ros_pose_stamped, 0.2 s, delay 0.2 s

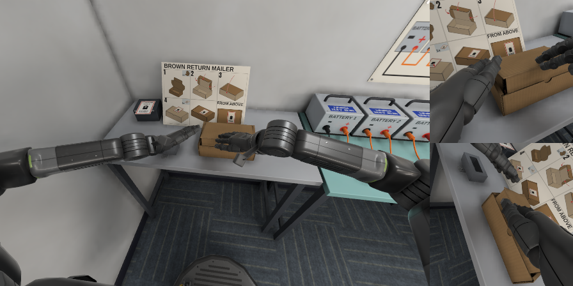R 437 -20 105, 4 3 -100, 74 67 5, 29, tips 55 104 74, 26 141 100, 4 154 102, -18 145 98, -40 124 84. L 480 143 84, 10 -58 -81, -98 11 -19, 29, tips 55 -104 74, 27 -144 97, 3 -152 103, -18 -145 97, -40 -123 85. Base. Camera 80 11 563, 68 8 -73, 11 -99 0
right_pose: {position: {x: 0.4368, y: -0.0202, z: 0.1050}, orientation: {x: 0.406, y: 0.914, z: 0.024, w: 0.014}}
right_gripper: {position: 0.0288}
right_thumb: {thumb_x: 0.0553, thumb_y: 0.1037, thumb_z: 0.0742}
right_index: {index_x: 0.0264, index_y: 0.1415, index_z: 0.0996}
right_middle: {middle_x: 0.0040, middle_y: 0.1535, middle_z: 0.1018}
right_ring: {ring_x: -0.0181, ring_y: 0.1448, ring_z: 0.0979}
right_little: {little_x: -0.0398, little_y: 0.1239, little_z: 0.0843}
left_pose: {position: {x: 0.4804, y: 0.1426, z: 0.0839}, orientation: {x: 0.615, y: -0.727, z: 0.263, w: 0.157}}
left_gripper: {position: 0.0289}
left_thumb: {thumb_x: 0.0551, thumb_y: -0.1038, thumb_z: 0.0742}
left_index: {index_x: 0.0268, index_y: -0.1439, index_z: 0.0966}
left_middle: {middle_x: 0.0025, middle_y: -0.1516, middle_z: 0.1031}
left_ring: {ring_x: -0.0176, ring_y: -0.1448, ring_z: 0.0974}
left_little: {little_x: -0.0395, little_y: -0.1229, little_z: 0.0853}
base: {forward: 0.0000, left: 0.0000, turn_left: 0.000}

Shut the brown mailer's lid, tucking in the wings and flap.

right_pose: {position: {x: 0.4488, y: -0.0281, z: 0.1141}, orientation: {x: 0.406, y: 0.914, z: -0.015, w: -0.006}}
right_gripper: {position: 0.0289}
right_thumb: {thumb_x: 0.0556, thumb_y: 0.1037, thumb_z: 0.0740}
right_index: {index_x: 0.0267, index_y: 0.1435, index_z: 0.0964}
right_middle: {middle_x: 0.0039, middle_y: 0.1535, middle_z: 0.1018}
right_ring: {ring_x: -0.0184, ring_y: 0.1446, ring_z: 0.0981}
right_little: {little_x: -0.0400, little_y: 0.1251, little_z: 0.0834}
left_pose: {position: {x: 0.4678, y: 0.1655, z: 0.1067}, orientation: {x: 0.615, y: -0.727, z: 0.262, w: 0.158}}
left_gripper: {position: 0.0296}
left_index: {index_x: 0.0267, index_y: -0.1432, index_z: 0.0972}
left_middle: {middle_x: 0.0036, middle_y: -0.1523, middle_z: 0.1024}
left_ring: {ring_x: -0.0176, ring_y: -0.1446, ring_z: 0.0975}
left_little: {little_x: -0.0400, little_y: -0.1223, little_z: 0.0856}
base: {forward: -0.0001, left: -0.0001, turn_left: 0.000}
